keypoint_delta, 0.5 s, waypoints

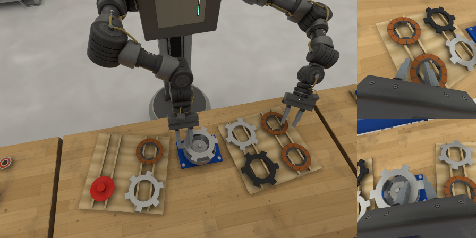R 8 722 290, 7 72 -69, -98 -7 -18, 34. L 461 773 406, -25 72 -65, -93 0 36, 36. Base. Camera 833, -2 87 49, 100 2 0

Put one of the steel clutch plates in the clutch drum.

R503526498467496494535501506 L499522502 B500500500
